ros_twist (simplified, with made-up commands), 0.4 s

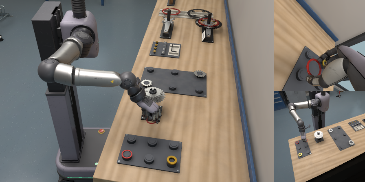R 395 -481 115, 2 -1 -100, 91 -41 2, 24, tips 12 14 104, 13 64 106, 5 36 57, -8 35 51. Base. Camera 342 -1313 916, -1 79 -62, 100 1 0

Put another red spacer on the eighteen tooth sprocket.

twist: {linear: {x: 0.019, y: 0.268, z: 0.080}, angular: {x: 0.00, y: 0.00, z: 0.00}}
gripper: {position: 0.009}
thumb: {thumb_x: 0.000, thumb_y: 0.000, thumb_z: 0.000}
index: {index_x: 0.000, index_y: 0.000, index_z: 0.000}
middle: {middle_x: 0.000, middle_y: 0.000, middle_z: 0.000}
ring: {ring_x: 0.000, ring_y: 0.000, ring_z: 0.000}
cmd_vel: {linear: {x: 0.000, y: 0.000}, angular: {z: 0.000}}
